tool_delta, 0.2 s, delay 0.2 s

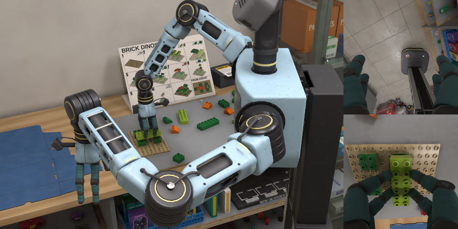R -130 942 1540, 2 100 -1, 29 -2 -96, 24, tips 18 -20 130, 19 21 131, -19 21 131, -19 -20 131. L -226 715 930, 0 100 0, 9 0 100, 112, tips 19 66 131, 19 -66 131, -19 -66 131, -19 66 131. Base. Camera 1012, -2 49 87, 100 4 0

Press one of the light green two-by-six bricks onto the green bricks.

R500500502499498501485t500528485i500456470m500457470r500543471 L500500500500500500500 B500500500
